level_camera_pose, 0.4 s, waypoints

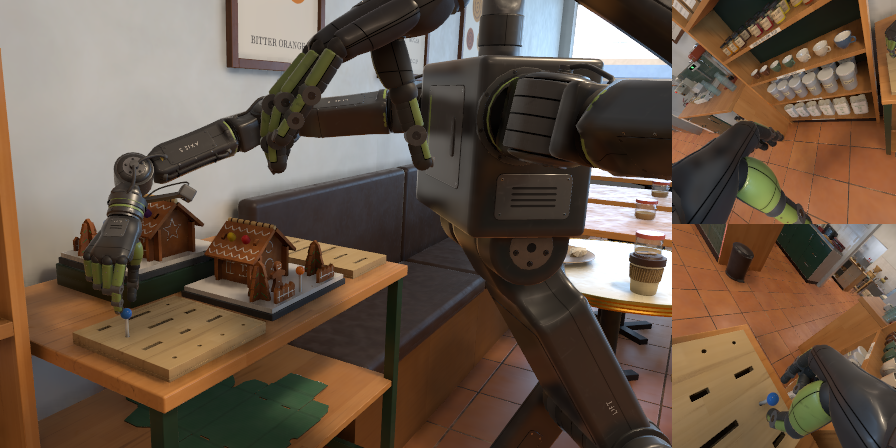R -345 348 916, 0 100 0, -4 0 -100, 23, tips 15 21 125, 15 74 126, 6 43 74, -10 40 66, -21 39 60. L 13 49 465, 0 100 0, 99 0 13, 96, tips 15 12 123, 21 -106 124, 4 -106 125, -13 -107 122, -28 -104 102. Base. Camera 1236, 1 22 97, 100 -2 0
R414587479500600500496500400023t500500500i500500500m500500500r500500500l500500500 L503512366500600500599500513096t500500500i500500500m500500500r500500500l500500500 B500500500

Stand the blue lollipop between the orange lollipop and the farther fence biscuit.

R414587480500600500496500400024i501500500l501500499 L503512367500600500599500513096
